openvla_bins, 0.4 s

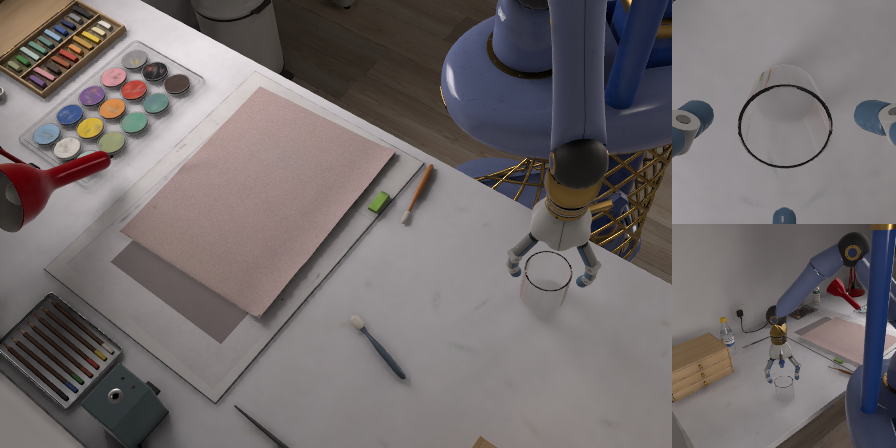R 340 55 1248, 8 55 83, -22 82 -52, 99, tips 0 -58 146, 50 29 147, -50 29 147. Camera 1223, -8 -54 -83

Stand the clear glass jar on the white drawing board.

130 137 141 128 128 128 153 128 132 128 124 125 128 132 125 128
